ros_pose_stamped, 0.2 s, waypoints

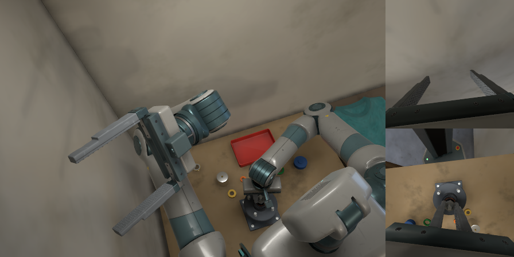R 327 -38 160, 0 0 -100, 46 89 0, 27. L 238 323 946, -36 88 30, -60 3 -80, 128. Camera -9 212 1379, 53 -12 -84, -45 -88 -16
right_pose: {position: {x: 0.3266, y: -0.0385, z: 0.1605}, orientation: {x: 0.234, y: 0.972, z: -0.001, w: 0.002}}
right_gripper: {position: 0.0272}
left_pose: {position: {x: 0.2380, y: 0.3233, z: 0.9461}, orientation: {x: -0.588, y: 0.054, z: 0.374, w: 0.715}}
left_gripper: {position: 0.1280}

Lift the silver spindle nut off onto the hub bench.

right_pose: {position: {x: 0.3266, y: -0.0387, z: 0.1607}, orientation: {x: 0.043, y: 0.999, z: -0.001, w: 0.002}}
right_gripper: {position: 0.0000}
left_pose: {position: {x: 0.2379, y: 0.3231, z: 0.9462}, orientation: {x: -0.588, y: 0.053, z: 0.375, w: 0.715}}
